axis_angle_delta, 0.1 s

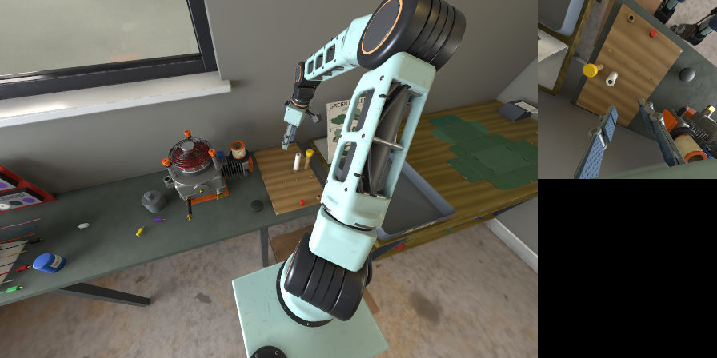R 550 -171 993, 10 11 -99, -70 71 0, 47. Base. Camera -10 111 1538, 57 -20 -79, -33 -94 0

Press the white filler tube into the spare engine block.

position: -0.7 -3.9 -1.8; rotation: 0.28 -0.96 -0.01 1.3
base: 0.0 0.0 0.0
